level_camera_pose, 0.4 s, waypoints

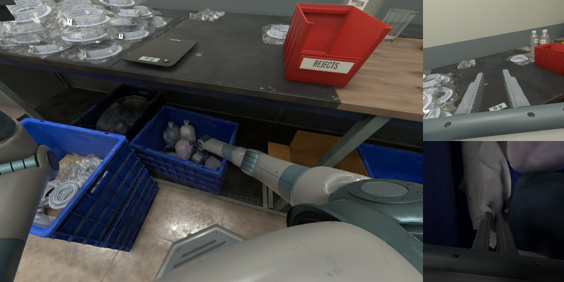R -96 912 539, -24 97 -1, 53 14 83, 12. L -232 24 396, 60 9 79, 79 0 -61, 40. Camera 1106, 0 77 64, 100 0 0
R476728385476597499553514583012 L442506349560509579579500439040

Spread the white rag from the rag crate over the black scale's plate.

R483728381485598488544518588015
